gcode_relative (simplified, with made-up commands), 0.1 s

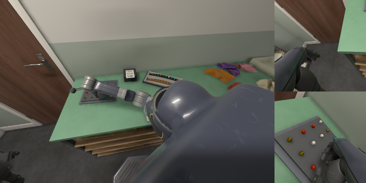R 616 -205 50, -1 0 -100, 89 -45 -1, 7, tips 18 31 107, 18 63 108, 6 43 74, -10 40 66, -21 39 59. L 442 221 149, 0 0 -100, -100 0 0, 96, tips 15 12 123, 21 -106 124, 4 -106 125, -13 -107 122, -28 -104 102. Base. Head -50 48. Camera 85 -59 597, 43 -51 -75, -76 -65 0

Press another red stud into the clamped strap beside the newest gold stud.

T1 G91 G1 X-0.7 Y0.2 Z-2.0 A0.0 B0.0 C0.0 S6.9
